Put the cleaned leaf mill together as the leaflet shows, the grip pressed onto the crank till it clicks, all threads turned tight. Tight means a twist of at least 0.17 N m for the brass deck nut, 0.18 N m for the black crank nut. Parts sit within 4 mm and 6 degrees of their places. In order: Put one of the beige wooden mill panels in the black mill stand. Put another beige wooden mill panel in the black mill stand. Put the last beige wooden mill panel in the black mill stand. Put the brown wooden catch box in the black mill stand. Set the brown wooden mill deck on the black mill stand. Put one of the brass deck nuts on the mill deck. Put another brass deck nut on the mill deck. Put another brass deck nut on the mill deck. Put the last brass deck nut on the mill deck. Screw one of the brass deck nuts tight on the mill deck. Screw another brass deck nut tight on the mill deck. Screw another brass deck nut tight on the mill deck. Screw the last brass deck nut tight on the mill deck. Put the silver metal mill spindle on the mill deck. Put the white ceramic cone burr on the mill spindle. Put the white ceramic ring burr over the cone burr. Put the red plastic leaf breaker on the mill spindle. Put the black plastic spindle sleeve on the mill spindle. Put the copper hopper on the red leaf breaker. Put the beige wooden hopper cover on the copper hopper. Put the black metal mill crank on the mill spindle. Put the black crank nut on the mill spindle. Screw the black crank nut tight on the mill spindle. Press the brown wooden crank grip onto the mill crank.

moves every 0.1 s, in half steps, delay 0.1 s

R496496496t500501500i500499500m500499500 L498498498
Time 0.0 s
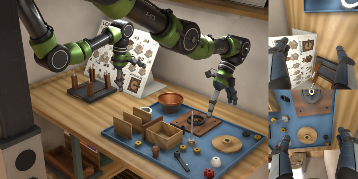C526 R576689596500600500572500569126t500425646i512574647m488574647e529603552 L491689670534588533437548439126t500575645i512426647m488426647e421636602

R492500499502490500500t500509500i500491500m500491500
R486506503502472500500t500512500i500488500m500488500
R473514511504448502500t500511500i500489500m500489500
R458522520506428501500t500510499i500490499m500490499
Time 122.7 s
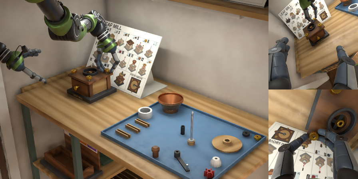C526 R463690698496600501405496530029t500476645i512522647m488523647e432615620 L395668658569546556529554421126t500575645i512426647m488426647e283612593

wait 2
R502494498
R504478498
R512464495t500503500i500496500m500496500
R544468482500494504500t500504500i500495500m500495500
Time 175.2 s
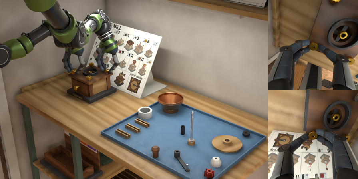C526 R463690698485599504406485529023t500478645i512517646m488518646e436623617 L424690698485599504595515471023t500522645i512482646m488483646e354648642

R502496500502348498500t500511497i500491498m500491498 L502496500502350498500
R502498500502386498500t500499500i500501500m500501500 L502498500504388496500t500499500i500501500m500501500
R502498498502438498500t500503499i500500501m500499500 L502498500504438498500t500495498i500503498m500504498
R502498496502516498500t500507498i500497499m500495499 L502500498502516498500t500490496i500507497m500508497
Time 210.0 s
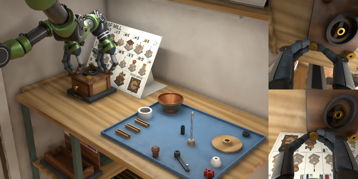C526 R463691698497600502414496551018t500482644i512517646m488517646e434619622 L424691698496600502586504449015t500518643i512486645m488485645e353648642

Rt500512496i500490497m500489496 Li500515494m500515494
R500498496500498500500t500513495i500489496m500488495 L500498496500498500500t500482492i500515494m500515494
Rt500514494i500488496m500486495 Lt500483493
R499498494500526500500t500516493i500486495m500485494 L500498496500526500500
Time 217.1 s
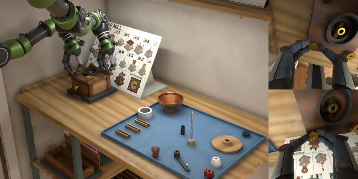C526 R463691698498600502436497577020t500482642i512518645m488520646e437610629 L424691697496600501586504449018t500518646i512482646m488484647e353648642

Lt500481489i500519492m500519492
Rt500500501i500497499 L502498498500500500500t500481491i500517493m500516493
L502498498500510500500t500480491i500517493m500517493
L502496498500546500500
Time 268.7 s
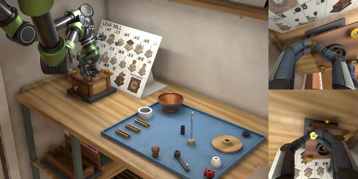C526 R444690678488599507414486550012t500484644i512512645m488514646e426638597 L443690717499600503536503407008t500512642i512488645m488487645e378634668

R500502498500504500500t500502499i500499499m500498499 L500504496500504502500i500501500m500501500
R500502498500498500500t500499500i500501500m500501500 L500504496500498502500t500502500i500498500m500499500
R500502500500458500500t500498500i500502500m500502500 L500504498500456502500t500504500i500497500m500498500
R500502502500408500500t500497500i500504500m500503500 L500506498500406500500t500505500i500496500m500496500
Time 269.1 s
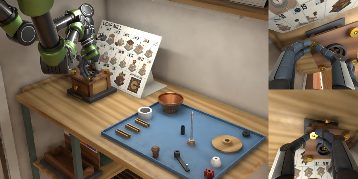C526 R444690678487599507413486546015t500482644i512513645m488515645e426639597 L443690717499600503539504408011t500514642i512486645m488486645e378634668

R500500502500366500500t500496500i500505500m500504500 L498504500500364500500t500506500i500495500m500495500
R500498502500346500500t500495501i500509501m500506501 L498502498500344500500t500504500
R500498500502338498500m500506501 L498498498500336498500i500497500
R500498500502336498500t500502501i500498501m500497501 L500496496502334498500t500506503i500502501m500502501
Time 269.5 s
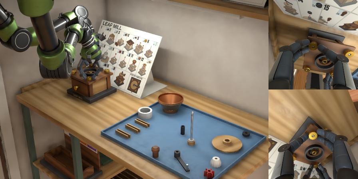C526 R444690679485599495405484474027t500477645i512521646m488520646e426641591 L443691718495600501591505460022t500520643i512482646m488481645e370640660

R500498500504338498500i500497501m500496501 L502496498502336496500
R500498502504348498500t500505500i500496500m500495500 L504496498502346496500m500503501
R500498502504386500500t500501500i500500499m500499500 L504496500504386496500t500498500i500501500m500501500
R500498502504438500500t500505498i500498499m500498499 L504496500504438496500t500492498i500503499m500503499
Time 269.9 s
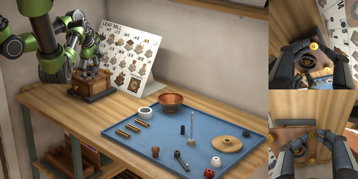C526 R444690679493599487453485413021t500479646i512518646m488517647e427643586 L443690717496600497592505539024t500525646i512484646m488484647e366643653

R502498498502516500500t500508497i500495499m500495498 L502498498504516498500t500495500i500501500m500501500
R502498496502584500500t500513495i500490497m500490496 L500500496502584500500t500496500i500499500
R501498494500632500500t500510497i500493498m500493498 L500500496500630500500t500497501
R503500494500656500500t500510496 L500498498500654500500t500499500i500502500m500501500
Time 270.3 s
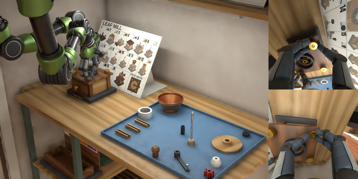C526 R444690679490599489434485426013t500482644i512513645m488512645e426643587 L443691717495600500599505516019t500520645i512484646m488484646e367643654

R503502492500664498500t500512496 L502498496500662498500t500494497i500506498m500505498
R501502492500666498500m500496499 L502496496498666496500t500489495i500509497m500508497
R499502492500666496500i500496499m500495498 L499494494498664496500t500489496i500509497m500508497
R497502492498656496500t500507498i500497499m500495498 L500494496496654498500t500493498i500506498m500506498
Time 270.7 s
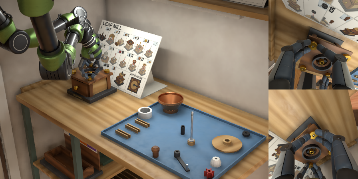C526 R444690678485599501401484503011t500484644i512512645m488513646e426641592 L443691717496600504576505435014t500517644i512485646m488486646e373638663

R498502496498618496500t500502499i500499499m500498499 L500494496496616498500t500498500i500502500m500502500
R500502502498566498500t500498501i500503501m500499500 L502494498496564500500t500502500i500500499m500498500
R500504502498486500500t500497500i500505500m500501500 L504496502498486500500t500504500i500500499m500496500
R500504502498418500500t500496500i500505500m500503500 L504498500500416500500t500505500i500499499m500496500
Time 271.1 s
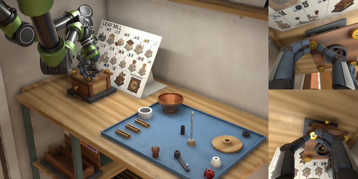C526 R444690679487599507412486545014t500482644i512513645m488514645e426639597 L443690717499600504541504409019t500519644i512483646m488485646e377634668

R500502500500370500500t500496500i500505500m500504500 L502498498500368500500t500504500i500498500m500496500
R498498498500348498500i500504501 L500496496500346500500
R498496498502338498500m500502500 L498496496500338498500t500499500
R500498500502336498500t500501501i500500502m500498501 L500496496500336498500t500498501i500503500m500503500
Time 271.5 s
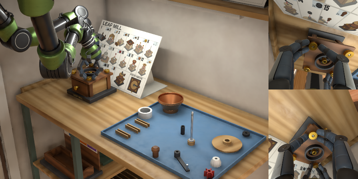C526 R443690679485599496405485475022t500478644i512518645m488517645e426641591 L443690717495600502591505460025t500523644i512481646m488481646e370640660

R502498502502338498500t500497501m500498501 L500498498502336496500
R502498504504348500500i500498501 L504498500502346496500t500502501i500499500m500499501
R500498504504386500500t500501500i500500499m500501500 L504498500504386496500t500497499i500503499m500502500
R502498502504438500500t500507499i500497499m500497499 L504496500504438496500t500492497i500506498m500505498
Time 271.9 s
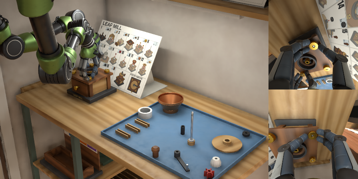C526 R444690679494599486457485411022t500477645i512517646m488516646e427643586 L443690717496600497590504544021t500521645i512483646m488483646e366643653

R502500498502516500500t500512497i500494498m500494498 L502498498504516498500t500487496i500510497m500510497
R501500494500584500500t500504501i500499501m500499501 L500498498502584500500t500491497i500508498m500506498
R501500494500632500500t500498501i500502501m500501501 L500498498502632502500i500509498m500505499
R501500494500654498500t500503499i500500501m500498499 L500498498500654500500t500492498i500510497m500504499
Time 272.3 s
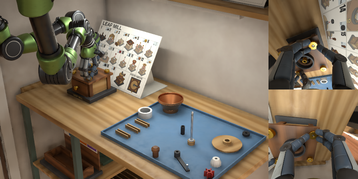C526 R444690679489599489434485427018t500480646i512515646m488515647e426643587 L443690717495600500599505516013t500517644i512486646m488488645e367643654

R503500494500664498500t500510496i500495498m500493497 L500500496500664498500t500492497
R504498496500666496500t500513495i500492497m500491496 L500502496498666498500t500495499i500504499m500501500
R502498496500664496500m500492497 L500502498498664498500t500499500i500503499m500498500
R501498494498654496500t500512496m500492498 L500504498496654498500t500501501m500496501
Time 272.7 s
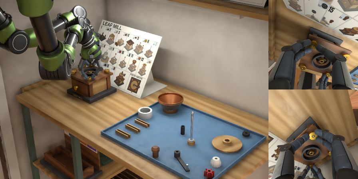C526 R444690678485599501401485504014t500482644i512511644m488513645e426640593 L443690717496600504576505435010t500515643i512487646m488488645e373638663

R502500496498612496500 L498502496496614498500i500502499m500499500
R502500498498566498500i500498500m500490497
Rt500509497m500491497
Rt500508497i500495498
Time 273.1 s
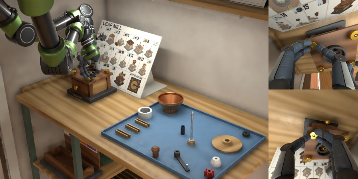C526 R444690678488599507414486549011t500485644i512512645m488513646e426638597 L443690717500600504537504407013t500517644i512487645m488486645e378634668

L498504496i500501500m500502500
hold
Rt500506498i500495498m500494498 Lm500501500
R500502498500502500500t500502499i500498499m500498499 L498504496500504502500
R500502500500496500500t500499500i500501500m500501500 L498504496500498502500t500501500i500499500m500499500
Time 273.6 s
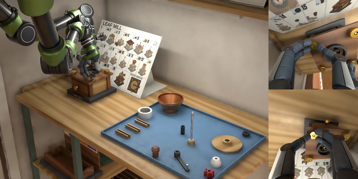C526 R444690678488599507415486551011t500484644i512512645m488513646e426638597 L443690717500600504536504407013t500517644i512487645m488486645e378634668

R500504500500456500500t500498500i500502500m500502500 L498504498500456502500t500502500i500498500m500497500
R500504502500406500500t500497500i500504500m500503500 L500504498500406502500t500504500i500496500m500496500
R498502502500364500500t500496500i500505500m500505500 L498504498500364500500t500504500i500496500m500496500
R498500502500344500500t500494501i500508501m500508501 L498502498500344500500i500496500
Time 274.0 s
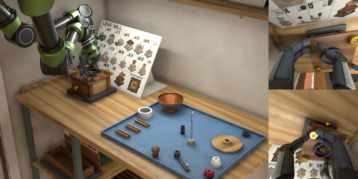C526 R444690679486599502403485518019t500480644i512516645m488516646e426640594 L443691718497600504566505425020t500520644i512484645m488482645e374637665

R498498500500336500500t500493501i500509501m500508500 L500498496500336498500t500501500i500498500
R500496500502336498500t500496502i500499502m500498501 L500496496500334496500t500499501i500501501m500501501
R500498500504338498500t500498501i500497501m500496501 L502496498502336496500
R502498502504348500500m500496500 L502496500502346496500t500503501i500502501m500502501
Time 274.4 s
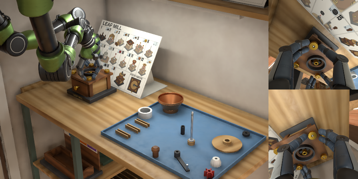C526 R443690679488599489424484436028t500475646i512520647m488519647e426643588 L442691717495600499600505503022t500521645i512483646m488482646e367642656

R500498504504386500500t500502500m500499500 L504496500504384496500t500501500i500499500m500499500
R502498504504438500500t500506499i500497499m500497499 L504498500504438496500t500495498i500502499m500503499
R502500500504516500500t500510497i500493498m500494498 L502498498502516498500t500489497i500506498m500506498
R502500496502584500500t500503500i500498500m500498500 L500500496502584500500t500499501i500501501m500502501
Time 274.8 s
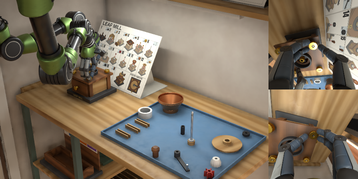C526 R444690679494599487459485410019t500480645i512516646m488516646e427643586 L443690717497600498589504545018t500519644i512484646m488484645e366644652

R501500494500632500500t500503501m500501501 L500498496500632500500t500502501i500500501m500499501
R502498496500654498500t500500501m500500501 L500498496500654498500t500497499i500504499m500501500
R504498496500662498500t500507497i500496498m500495498 L502498498500662498500t500490496i500507497m500506497
R502498496500664496500t500511495i500492497m500491497 L502496498500664496500t500489496i500508497m500507497
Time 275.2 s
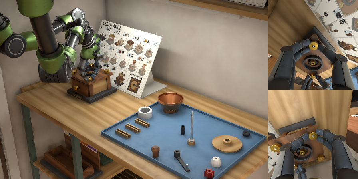C526 R444691679486599494409484461018t500481645i512515646m488516647e426642589 L443691717495600501596505474017t500520645i512485646m488486646e369641658

R501498494500664496500t500511496i500492497m500491497 L500496496498664498500t500488496i500508497m500507498
R499496494500654496500t500507497i500495498m500495498 L500494496498654498500t500492498i500507498m500504499
R500498496500616496500t500502499i500499500m500498499 L500494496496616498500t500499500i500502500m500501500
R502498500498562498500t500498500i500504501m500500499 L502494498496564498500t500502500i500499500m500498500
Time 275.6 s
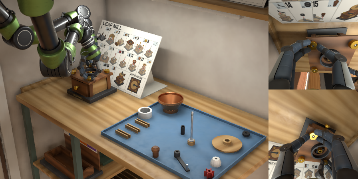C526 R444690678487599507409486540013t500482644i512511644m488515646e426639596 L442691717498600504547505412015t500517644i512483647m488488645e376635667

R502500500498484500500t500497501i500506501m500502500 L504496502498486500500t500504500i500499499m500496500
R502500502498416500500t500496500i500506501m500504500 L504498502500416500500t500505500i500498499m500495500
R502500500500368500500t500496501i500505501m500504501 L502498498500368502500
R500498500500346500500t500498500i500504500m500503500 L500498496500346500500
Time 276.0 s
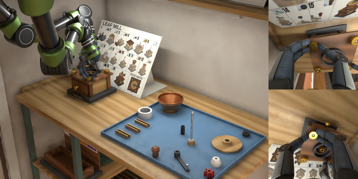C526 R444691679485599502403485517022t500478644i512517646m488518646e426640594 L443691718497600503567504426023t500522644i512481646m488483645e374637665

R498498498502338500500i500503500m500503500 L500496496500338498500t500499500
R498498500502336500500t500503501i500498501m500497501 L500496496502336498500t500498501i500503500m500501501
R500498502504338500500 L502498498502336496500m500502501
R500498504504348500500t500500501 L504498500504346496500t500497501i500504500
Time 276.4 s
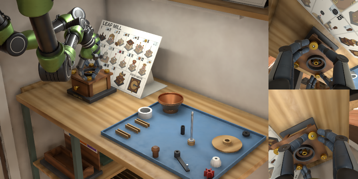C526 R443690679488599489425484436023t500478646i512518646m488518647e426642588 L442691717494600499600506503022t500522645i512482646m488483646e367642656

R500498502506386497500t500502499i500500499m500499499 L504498502504386496500t500498500i500501500m500501500
R500498502504438498500t500506498i500498499m500497498 L504496500504438496500t500494498i500503499m500503499
R502498498502516500500t500512496i500492498m500492497 L500496498502516498500t500490496i500507497m500507497
R502500496500584500500t500513496i500490498m500490497 L500498496502584500500
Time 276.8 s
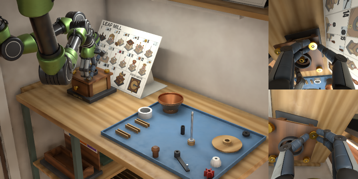C526 R444690679494599487459486410016t500482644i512515646m488515646e427643586 L443691717497600498589504545017t500518644i512484646m488485646e366644652

R501500494500632500500t500507498i500495499m500494499 L500498496500632500500i500509497m500507498
R503500494500654498500t500508498m500495499 L500498496500654500500t500491497i500509497
R501502492502664498500t500510497i500497499m500494498 L500498496500664498500t500490497
R499502494502666498500t500511496m500492497 L500498496500666496500
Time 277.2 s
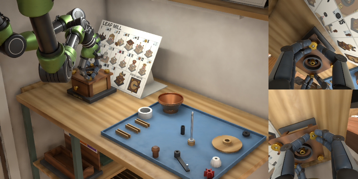C526 R444690679485599496406485471012t500483645i512511645m488512645e426642590 L443690717495600502593506464013t500517644i512484646m488490644e369641658

R499502494500666498500t500511496i500497499 L500500498498666496500i500509497m500502500
R499502494498654498500t500510496i500498499m500494498 L500500502498656496500i500513496
R500504496496614498500t500508497i500499500m500496499 L502500504496614498500i500516495m500499501
Rt500503499i500505501m500498499 L504500504496568498500
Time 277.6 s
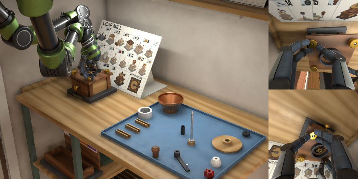C526 R444689678486599507409485539010t500485644i512510645m488513646e426639596 L442690717498600505548505412010t500514643i512484646m488491644e376635667

R500506500496530498500t500501500m500497499 Lt500496499i500512496m500497501
Ri500502500 Lt500501501i500507498m500494502
Ri500499500m500499500
hold
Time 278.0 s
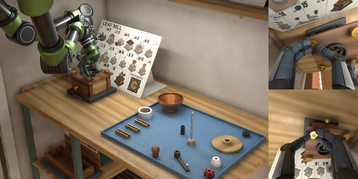C526 R444690678488599507415486550012t500484644i512514645m488512645e426638598 L442690717499600503537504407011t500515644i512486646m488489645e378634668

Rt500501500i500499500 Li500504499m500499501
R498506498495500490500m500499500 L502508498i500501500m500502499
R496508498490498483500t500499500i500501500m500501500 L500512496500500500500t500500499i500498501
R496508498490496483500t500498500i500503500m500502500 L500512496500498500500t500502500i500496501m500501499
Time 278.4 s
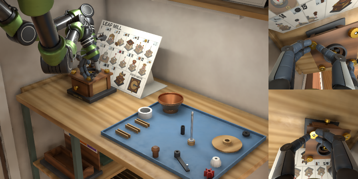C526 R444690678492600505414490551013t500484644i512514645m488513645e426638598 L443690717499600503536504407013t500516644i512487645m488486645e378634669

R496508498493488489500t500496500i500504500m500503500 L500512498500488500500t500503500i500495500m500499499
R500508498495456494500t500496500i500505500m500504500 L500510498500454500500t500504500i500494500m500498499
R500502498498424498500t500501500i500499500m500499500 L500506498500422500500t500499500i500501500m500500501
R500498496500426498500t500511497i500492498m500492498 L500498496500426500500t500491497i500508498m500506499
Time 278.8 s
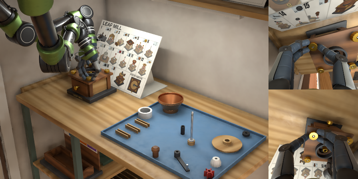C526 R444691679496600501406496535021t500480644i512518645m488517645e424638597 L443692718498600503552504415021t500520644i512482645m488483645e376635667

R500496496502450498500t500519492i500485495m500485495 L499496494500450500500t500487496i500512497m500510498
Rt500520491i500484494m500484494 Lt500488496i500510497m500512496
R500498496 L500496496500494500500t500488495i500509497m500513495
R500498496500500500500 Lt500487495i500510496
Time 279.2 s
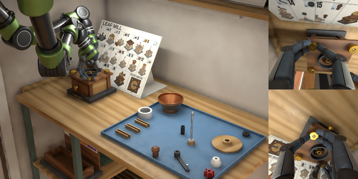C526 R444691679496600501401496514014t500484643i512515645m488514645e424640594 L443692717497600502569504428014t500517644i512486645m488485646e374637665

R499498494500510500500 L500496496500510500500i500510497m500513495
R497498494500546500500 L500496496502546500500
R497498494500580500500t500514494i500488496m500489496 L498496496500580500500t500490496i500508497m500510496
R499498494500574500500t500505499i500497499m500496499 L498496496500576498500t500496499i500503499m500503499
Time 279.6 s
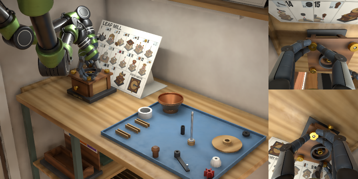C526 R444691679496600501405496532013t500484643i512514645m488514645e424639597 L443692717498600504555504417014t500517644i512486646m488485646e376636666

R500498496t500499500i500502500m500501500 Lt500501500i500500499m500499500
R500498498498518500500t500498500i500504500m500501499 L500496496500520500500t500501500i500499499m500498500
R500498498500496500500t500497500i500505500m500502499 L500498496500496500500t500502500i500498500m500497500
R500498498500458500500 L500498496500458502500i500498500m500497500
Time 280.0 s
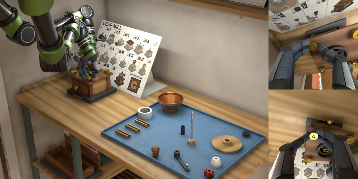C526 R444691679497600502413496549019t500481644i512517645m488516645e425637600 L443691717499600504538504407020t500520644i512483645m488483646e378634668

R500498498500424500500t500496502i500499502m500503502 L500498498500424500500t500503501i500497501m500503501
R500498498500426500500i500498502m500503502 L500498498500426500500m500503501
R500498498500450498500t500498501i500502501m500502501 L500498496500448498500m500504500
Rt500510497i500495498m500492498 L502498496500476498500m500501499
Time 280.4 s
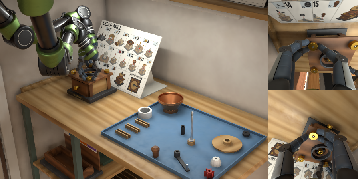C526 R444691678496600500402496517024t500477645i512518647m488519647e424640595 L443691717497600503567504426023t500522645i512481646m488484647e374637665

R502498498t500503500i500496500m500496500 L502500498500494500500t500491497i500506498m500506497
R502500498500500500500t500503500m500496500 Lt500483494i500513496m500513495
R502498498502510500500t500501500i500501500m500499500 L500498498500512500500t500478490i500517493m500517493
R500500496502546500500t500510496i500494497m500492497 L500498496500546500500t500483492i500513495
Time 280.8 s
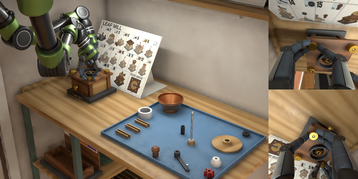C526 R444691679497600500401497515018t500481645i512516647m488516647e424640595 L443692717497600502568504427013t500516643i512486645m488486645e374637665

R500500496500580500500t500518492i500487494m500486494 L500496496500580500500t500482492i500513495m500517493
R500498496500578500500t500520490i500484493m500482492 L500496496500576500500t500485494i500512496m500515494
Rt500519491i500485494 L500496498500552498500t500483493i500514495m500516494
Rt500518492
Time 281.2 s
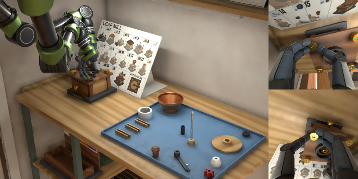C526 R444691678497600502413496548013t500484643i512513645m488515646e425637599 L443692717498600503539504408013t500516643i512485645m488487645e377634668

Rm500483493
L502498498500504500500t500482492i500515494
hold
Rt500514494i500490496m500487495 Lt500486495i500512496m500511496
R500496498500500500500t500505499i500497499m500495499 L502498498500500500500t500495499i500504499m500504499
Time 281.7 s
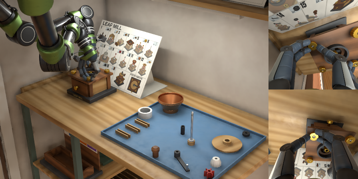C526 R444691678497600502414497551013t500484643i512513645m488515646e425637600 L442691717499600503536504407013t500517643i512484646m488488646e378634668

R500496498500498500500t500499500i500501500m500501500 L502498500500498500500t500501500i500499500m500499500
R500498498500496500500t500498500i500502500m500502500 L502498500500496500500t500502500i500498500m500498500
R500498498500490500500t500497500i500503500m500503500 L502498500500490500500t500503500i500497500m500497500
R500500498500470500500i500503500m500503500 L502498498500470500500i500497500m500497500
